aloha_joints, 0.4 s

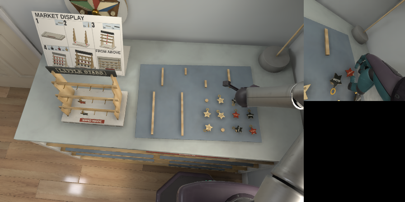R joints 31 75 26 95 53 -48 -54, 558 -163 28, -8 -16 -98, 77 -63 4, 15, tips 18 26 107, 17 68 108, 6 44 74, -10 40 66, -21 39 60. Torso joints 897. Base. Camera 122 230 988, 38 7 -92, 9 -100 -4
[0.545, 1.314, 0.457, 1.652, 0.918, -0.840, -0.934, 0.15, 0.018, 0.026, 0.107, 0.017, 0.068, 0.108, 0.006, 0.044, 0.074, -0.010, 0.040, 0.066, -0.021, 0.039, 0.060, 0.897, 0.000, 0.000, 0.000]

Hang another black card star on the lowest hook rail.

[0.543, 1.319, 0.456, 1.650, 0.913, -0.843, -0.929, 0.15, 0.017, 0.026, 0.107, 0.017, 0.068, 0.108, 0.006, 0.044, 0.075, -0.010, 0.040, 0.066, -0.021, 0.038, 0.060, 0.897, 0.000, 0.000, 0.000]
